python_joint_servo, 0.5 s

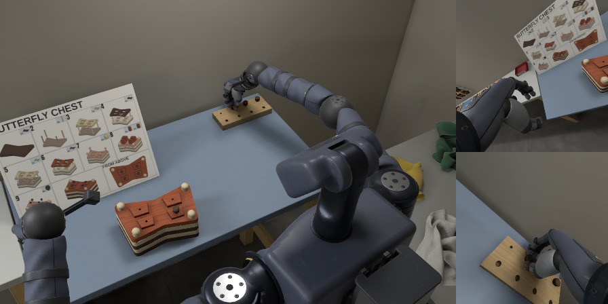R joints 86 27 -93 38 83 -48 14, 784 -304 42, 0 0 -100, 100 1 0, 10, tips 15 33 124, 25 58 126, 6 58 125, -10 40 59, -21 40 53. L joints 87 95 -56 116 87 -85 28, 420 450 252, 0 0 -100, -100 -10 0, 50, tips 15 -14 124, 23 -79 126, 6 -80 125, -10 -41 66, -21 -39 59. Torso joints 668. Base. Camera -297 500 1147, 57 -42 -71, -58 -81 1
right.servo_j([1.501, 0.469, -1.619, 0.655, 1.449, -0.841, 0.241])
right.gripper.move(0.010)
right.move_thumb(0.015, 0.033, 0.124)
right.move_index(0.025, 0.058, 0.126)
right.move_middle(0.006, 0.058, 0.125)
right.move_ring(-0.010, 0.040, 0.059)
right.move_little(-0.021, 0.040, 0.053)
left.servo_j([1.522, 1.651, -0.980, 2.033, 1.517, -1.483, 0.483])
left.gripper.move(0.050)
left.move_thumb(0.015, -0.014, 0.124)
left.move_index(0.023, -0.079, 0.126)
left.move_middle(0.006, -0.080, 0.125)
left.move_ring(-0.010, -0.041, 0.066)
left.move_little(-0.021, -0.039, 0.059)
torso.move(0.668)
base.move(0.000, 0.000, 0.000)

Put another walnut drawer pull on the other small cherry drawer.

right.servo_j([1.587, 0.542, -1.671, 0.885, 1.425, -0.893, 0.358])
right.gripper.move(0.000)
right.move_thumb(0.016, 0.045, 0.121)
right.move_index(0.022, 0.051, 0.123)
right.move_middle(0.006, 0.053, 0.123)
right.move_ring(-0.010, 0.042, 0.056)
right.move_little(-0.021, 0.041, 0.051)
left.servo_j([1.521, 1.653, -0.982, 2.034, 1.517, -1.480, 0.482])
left.move_thumb(0.015, -0.015, 0.124)
left.move_little(-0.021, -0.040, 0.059)
